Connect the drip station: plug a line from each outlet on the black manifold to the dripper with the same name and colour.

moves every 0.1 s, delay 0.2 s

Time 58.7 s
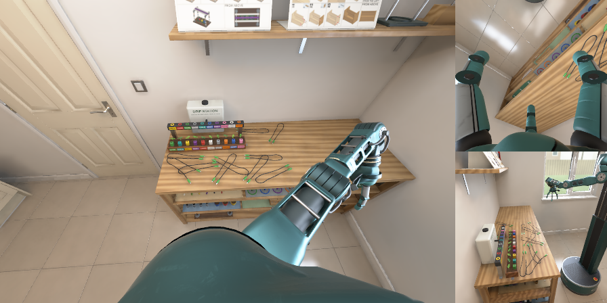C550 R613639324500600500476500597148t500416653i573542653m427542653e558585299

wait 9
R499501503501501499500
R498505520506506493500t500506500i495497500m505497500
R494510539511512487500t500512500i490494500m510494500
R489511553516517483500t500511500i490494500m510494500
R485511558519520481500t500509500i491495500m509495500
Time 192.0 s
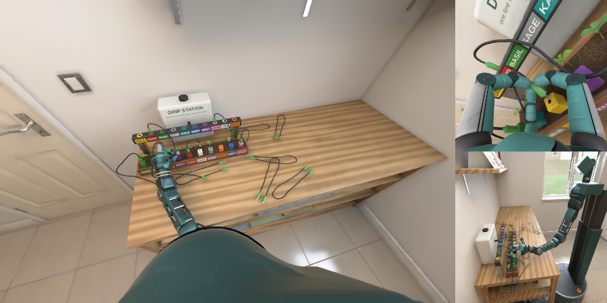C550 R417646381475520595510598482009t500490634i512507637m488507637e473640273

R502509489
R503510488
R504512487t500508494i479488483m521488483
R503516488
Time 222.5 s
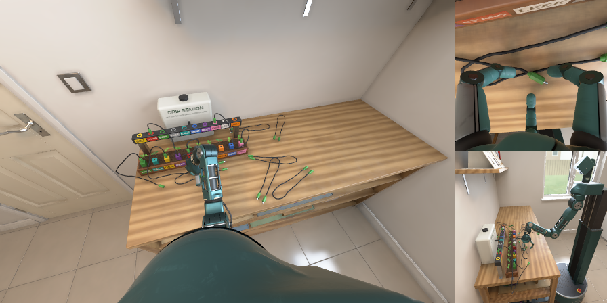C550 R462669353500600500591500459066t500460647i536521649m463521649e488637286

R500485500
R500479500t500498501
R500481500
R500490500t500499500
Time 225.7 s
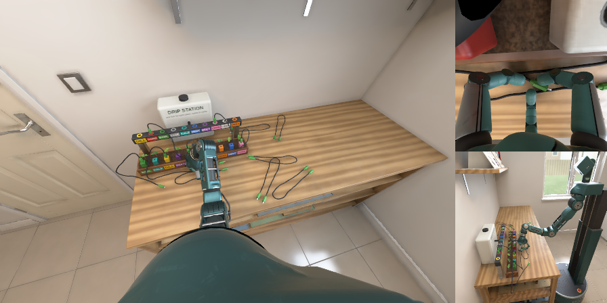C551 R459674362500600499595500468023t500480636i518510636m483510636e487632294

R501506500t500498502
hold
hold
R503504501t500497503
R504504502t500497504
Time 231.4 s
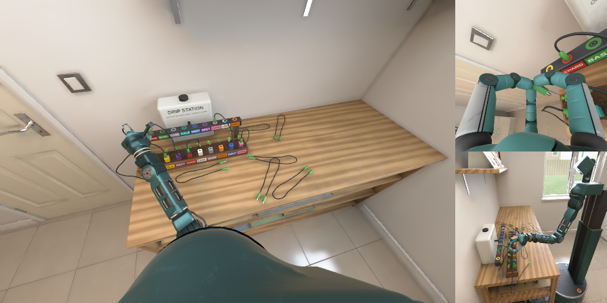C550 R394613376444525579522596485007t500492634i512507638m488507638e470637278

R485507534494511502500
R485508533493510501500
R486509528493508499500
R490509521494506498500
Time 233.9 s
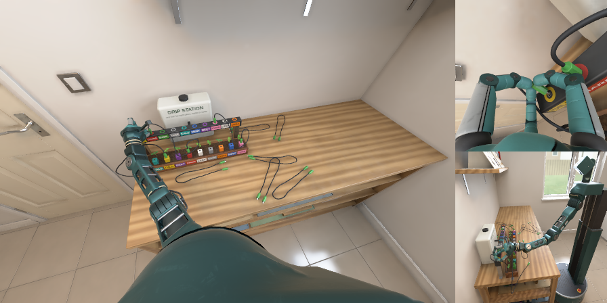C550 R384626398463535586511594467007t500492635i511507639m488507639e452619293

R502523493
R502526494
R501527494
R501527495
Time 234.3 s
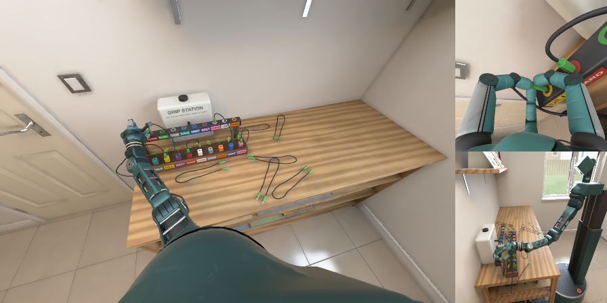C550 R385625396463533587510594469007t500492634i511507640m488507640e453621292

hold
hold
hold
R500516498
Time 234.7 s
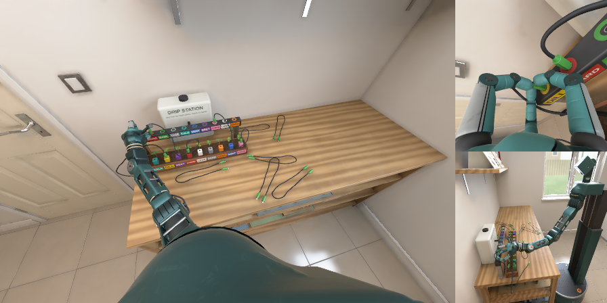C550 R385627395463532587510595469007t500493632i511507640m488507641e453622292

R499509499
R499504500
R499500500t500508496
Rt500503498i484491484m517490484
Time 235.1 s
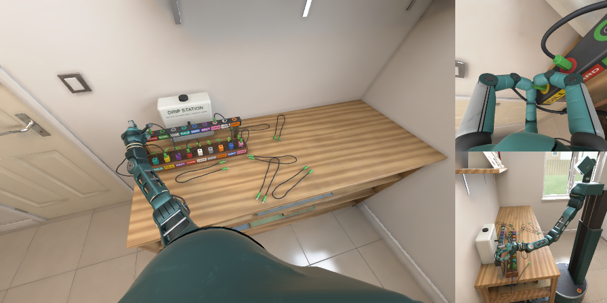C550 R385626395463534586511594468007t500493632i511507640m488507641e453622291

R500500500t500494502i496498492m505497492
R500500499t500487504i505503496m496502496
Rt500486505i506503496m495503496
Rt500485506i505503497m495503497
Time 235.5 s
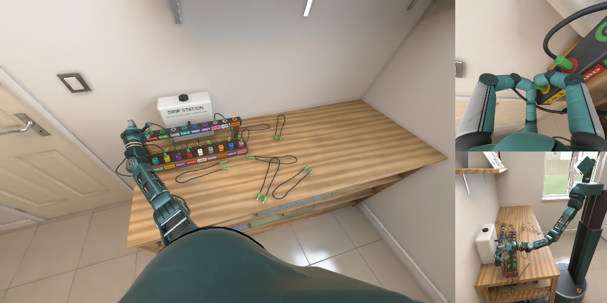C550 R386626394463536586513593467007t500493631i512507640m487507640e454623290

Rt500487506i503502499
Rt500488506i501501501m499501501
Rt500490506m500500501
R501495499t500490506
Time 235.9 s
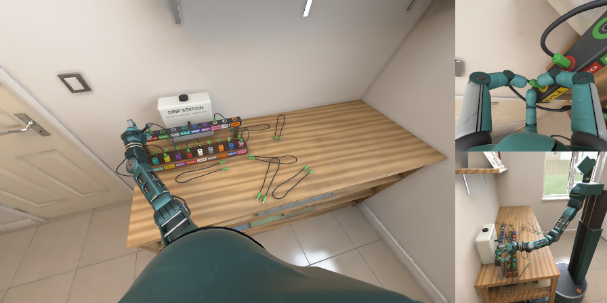C550 R386627394463536585513593466023t500482633i518510635m482510635e454623290

R503492495t500491506
R505490489t500493505
R508488483
R510486477t500502500
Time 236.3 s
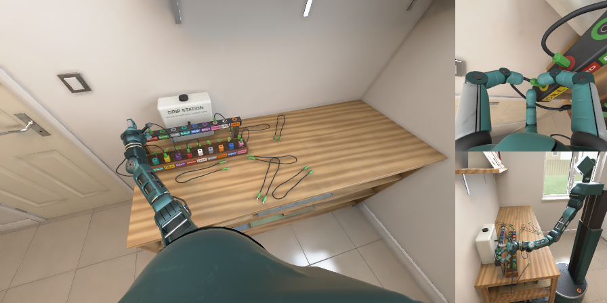C550 R386626393463536586513593466028t500475638i518510637m482510636e455624289

R511484474t500507497
R512484473t500507496
R511487476
R507493486t500502499
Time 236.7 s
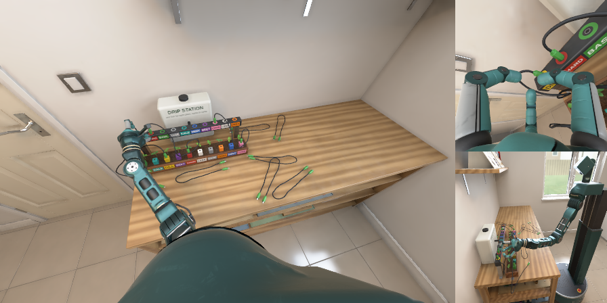C550 R390620384463536585513593466028t500475639i518510637m482510636e459631283

hold
R500500500
hold
hold
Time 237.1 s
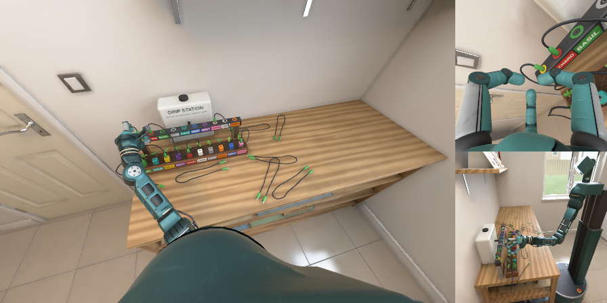C550 R393616377463536586513593466025t500479637i518510637m482510636e462634279

R506500480506493500500
R511501462511488500500
R512501464510489500500
R507499478506492499500
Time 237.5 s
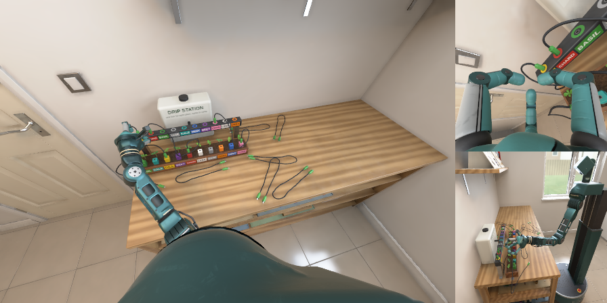C551 R394616374460533585514594470025t500479637i518510637m482510636e464636276

R504500486504494498500
R503502489503494498500
R504502488503494499500
R505500487503495499500
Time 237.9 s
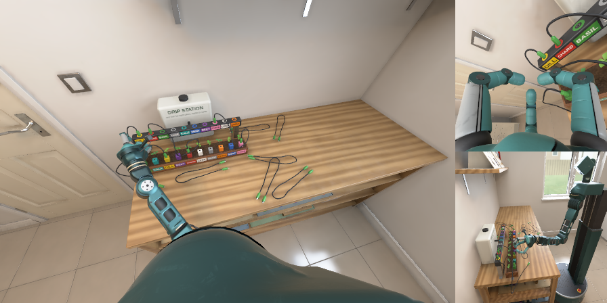C550 R397616363449525582519597482025t500480637i518510637m482510636e473642268

R505500487504495498500
R504499488504495499500
R504500488504494499500
R505503486503493496500
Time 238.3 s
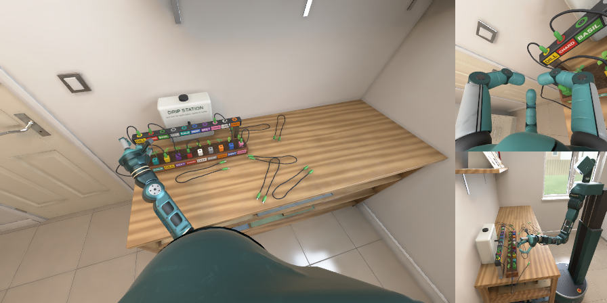C550 R398617357443522579522597489025t500480637i518510637m482510636e477644265

R506505484502493494500e512503490
R507506483501493493500e511508491
R508509481501492492500
R508506481501491492500
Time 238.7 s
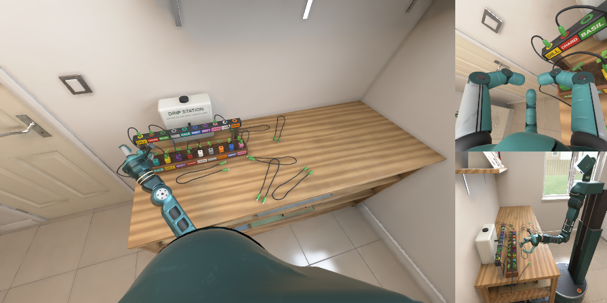C550 R400619351437521575527596496025t500480637i518510637m482510636e482645261

R508508482501491492500
R510518478499489485500
R514532474495486477500
R516542479489487472500
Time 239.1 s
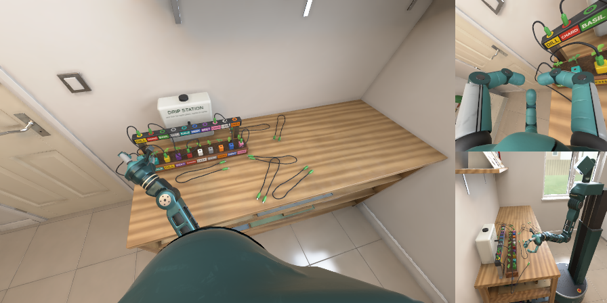C550 R403621343431527567538593501025t500480637i518510637m482510636e487646257

R515545487485491470500
R512545493482496470500
R510544496480499471500
R508542499478502473500
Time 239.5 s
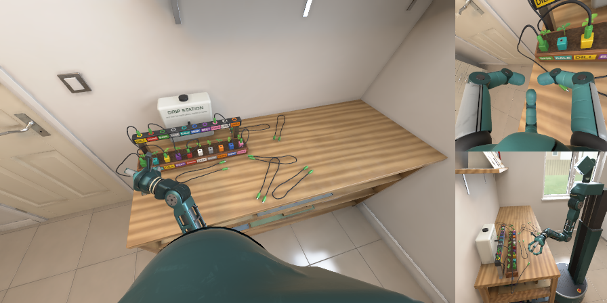C550 R409638334438560550569572499025t500480637i518510637m482510636e488647256

R507539502477504474500
R504534507478505476500
R501528512480506478500
R498519514485505483500
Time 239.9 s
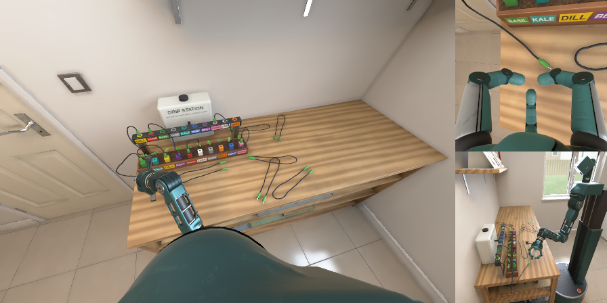C550 R414657333469592526591536481025t500480637i518510637m482510636e480643268

R497509514489504488500
R497504512493502492500
R498502510495502495500
R499501506
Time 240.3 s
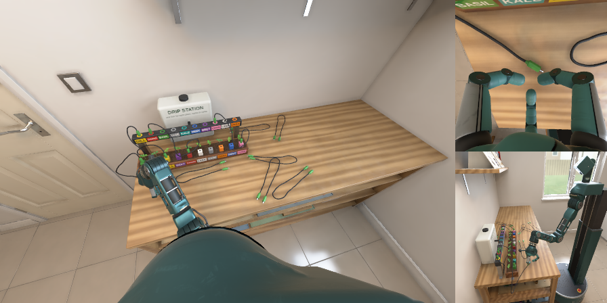C551 R415666338495600504595506469025t500480637i518510637m482510636e470636281

hold
hold
hold
R495509503
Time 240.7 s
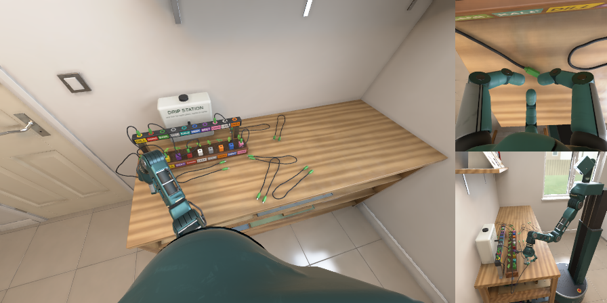C550 R414666340500600499594500467025t500480637i518510637m482510636e467633285

R491518507
R491519506
R494515504
R498511501
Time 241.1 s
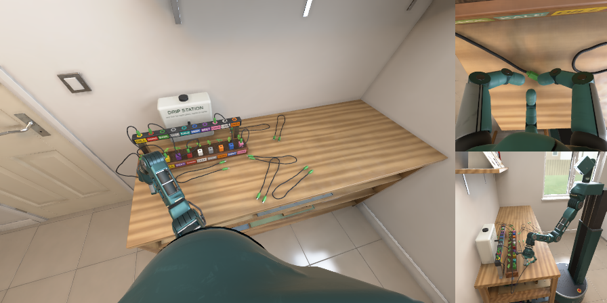C550 R412670342500600500594500467025t500480637i518510637m482510636e466632286

R500508500
R500506500
R501505499
hold
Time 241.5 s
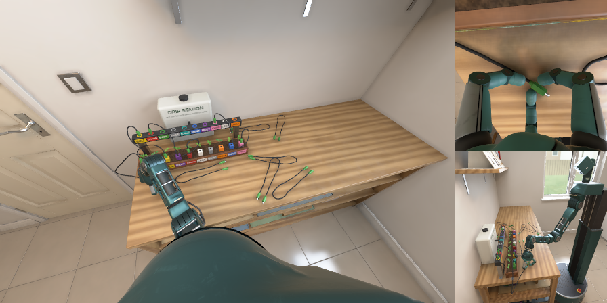C550 R410675343499600500594501467024t500480636i518510637m482510636e466632286

hold
Rt500498503
Rt500502502i495497500m504498500
hold
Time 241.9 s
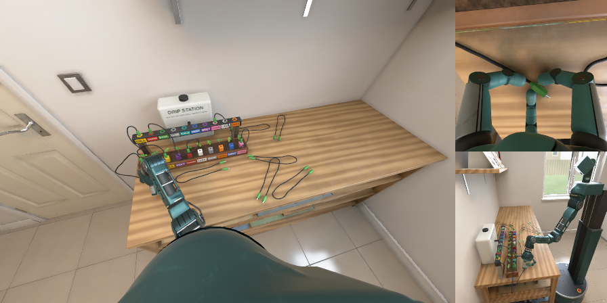C550 R410675343499600500594501467024t500481635i518510637m482510636e466632286

Rt500498501m504497500
R502505499i495497500m504497500
Rt500499501i498499499m501499499
Rt500504499i493496495m506496495
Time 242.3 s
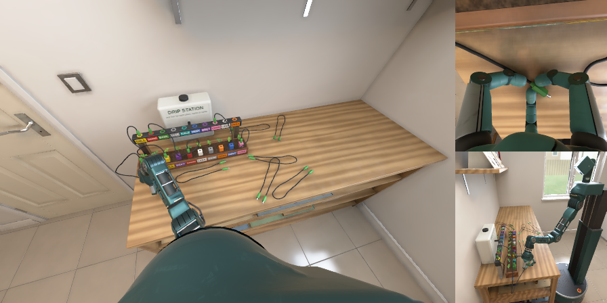C550 R410675343499600500594501467017t500482635i514508637m486508637e466632286

Rt500509497i488493490m512493491
Rt500512494i484491486m516491487
Ri484491487
Rm516491488
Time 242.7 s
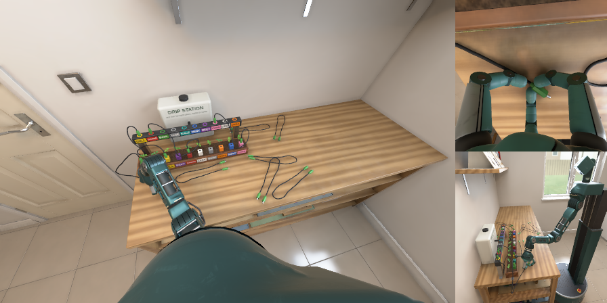C550 R410675343499600500594501467014t500484634i512507636m487507635e466632286

Rt500505498i483490488m516491488
hold
R501500499m517490488
R501496499t500504499
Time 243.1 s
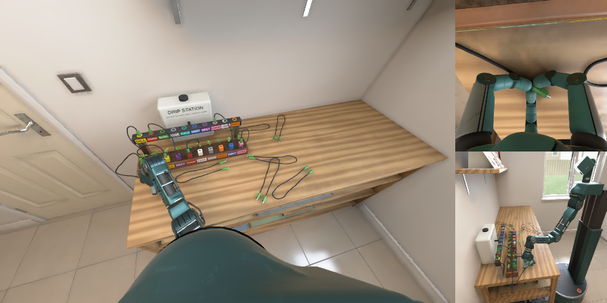C550 R410676343499600500594501467008t500492630i512507635m488507635e466632285

R501491500i482490487
R500486500t500505497m518490486
R500482500t500505497i481489486
R500479500
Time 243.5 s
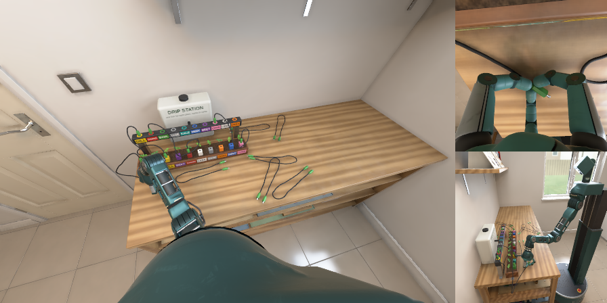C550 R411673343500600500594500467007t500492632i512507636m488507636e466632285

R500482501m519489486
R500490501t500506496i481489485
Rm519489485
hold
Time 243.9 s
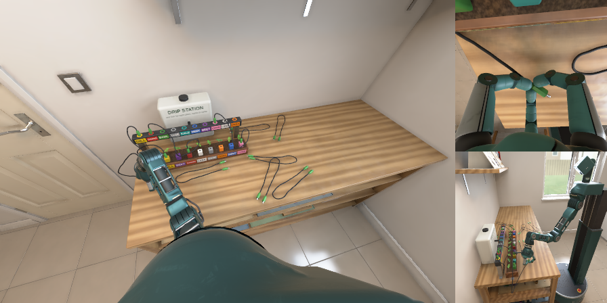C550 R411666343500600500594500467007t500492632i511507637m488507637e465631287

Ri480489484
R502493502505501504500
R505478507514503513500
R509466511522506520500
R512460513525507523500
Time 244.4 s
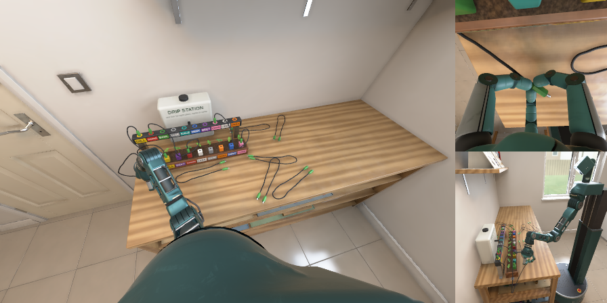C550 R411664343498600502594503466007t500492633i512507637m488507637e465631286

R513457515525508524500
R512455518524510524500
R511454520524511524500
R511453521523511525500
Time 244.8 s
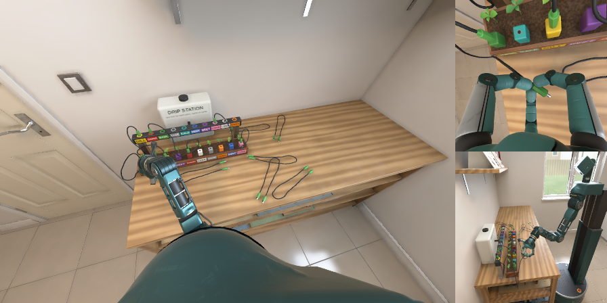C550 R414648350469588536583543466007t500492633i512507637m488507637e476640276

R512453524522512525500
R510454530522514525500
R504460540519515524500
R497470549515515522500
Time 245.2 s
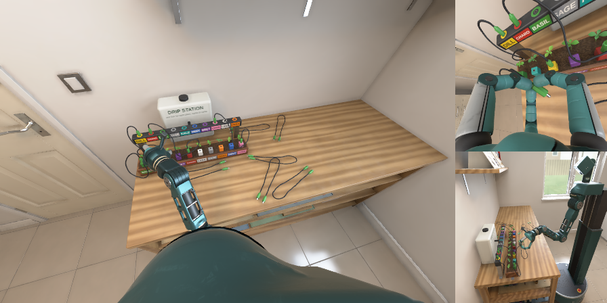C550 R419627359452556567556579474007t500492633i512507637m488507637e483644267

R493482548510514518500
R492494536506510511500
R492499527503507507500
R493501524501507506500
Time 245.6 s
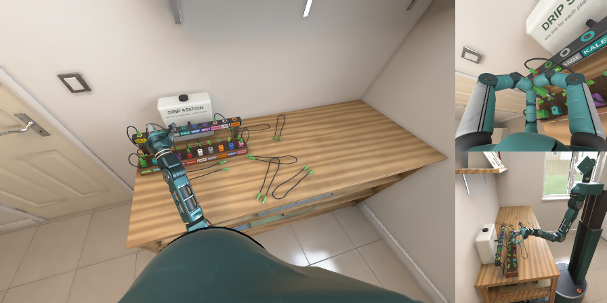C550 R419613378456525586524596485007t500492633i512507637m488507637e479641273

R493502525501507505500
R491506532499509504500
R488509540498510504500
R489511538497509503500
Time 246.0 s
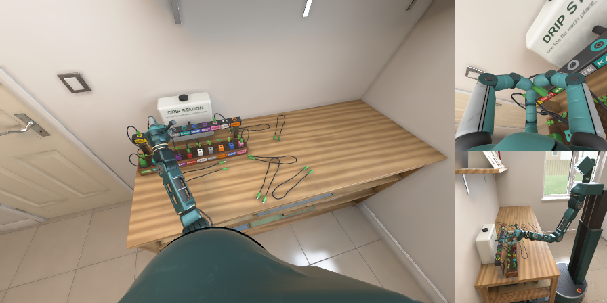C550 R416613390463518591514598486007t500492633i512507637m488507637e473637281

R492511528497507500500
R495507516497504499500
hold
hold
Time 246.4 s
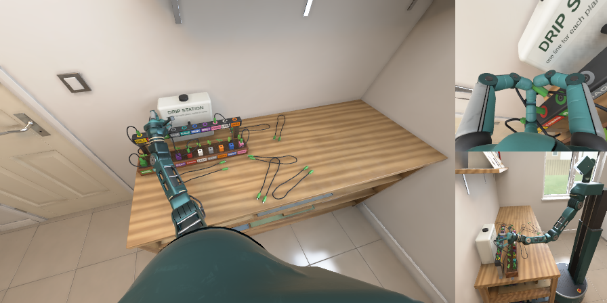C551 R412617405474520594508598481007t500492633i512507637m488507637e465628292

R501501501
hold
hold
R499508503500500501500
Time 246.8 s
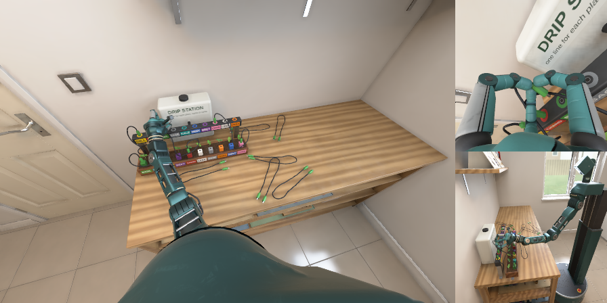C550 R411618406475521594508598480007t500492633i512507637m488507637e464626294

R499516505
R499517504500500501500
R499515502
R499515501
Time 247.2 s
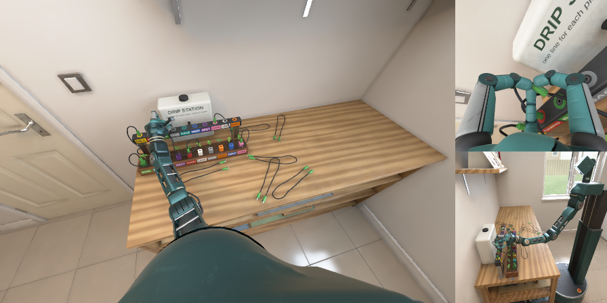C550 R411621407475521594507598480007t500492633i512507637m488507637e463626294

R498513502
R498510501
R499510499t500507495
R500511497
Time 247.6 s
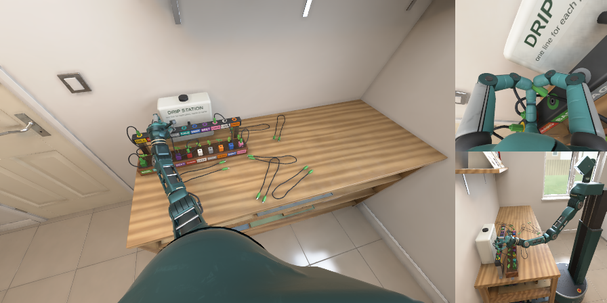C550 R411625408474520594506598480007t500492633i512507637m488507637e463625295

R500509495m520489484
R500509492
R501510490
R502511490
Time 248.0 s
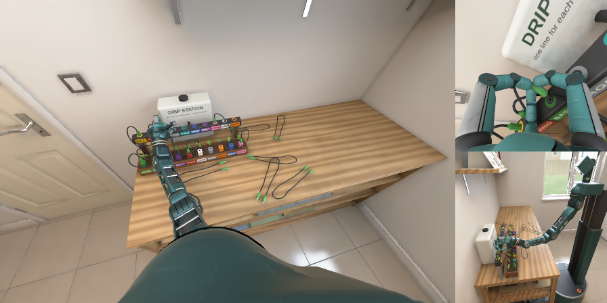C550 R412625407474520595506598481007t500492633i511507637m488507637e463626294

R502513489
R502516490
R501520492i479488482m521488482
R501524494
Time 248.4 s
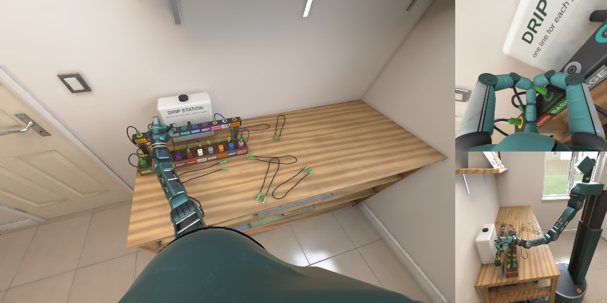C550 R412625404475519595505598482007t500492633i512507639m488507639e465628291

R500526495
R500526496
hold
hold
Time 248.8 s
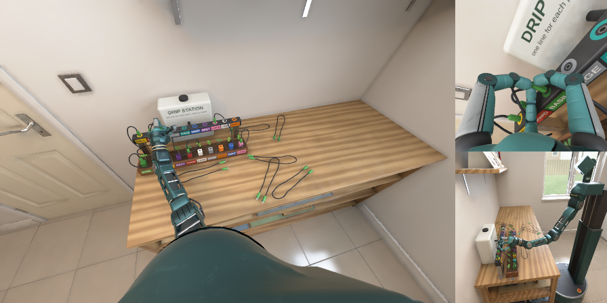C550 R412626403475517595505599484007t500491633i512507639m488507640e465629291

hold
R499526500
R499527501
R499528501
